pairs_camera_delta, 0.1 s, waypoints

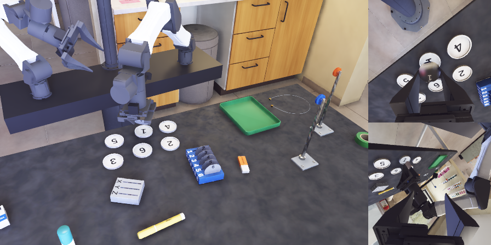R -286 -203 964, 89 42 15, 39 -90 18, 75. L -140 -4 999, -2 83 55, 100 7 -7, 50. Camera 661, 3 -79 -61

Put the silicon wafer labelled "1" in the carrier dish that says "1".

L: position x=+2 y=+7 z=+17 rotation rx=-0.3 ry=+0.0 rz=-0.4 grip=-1
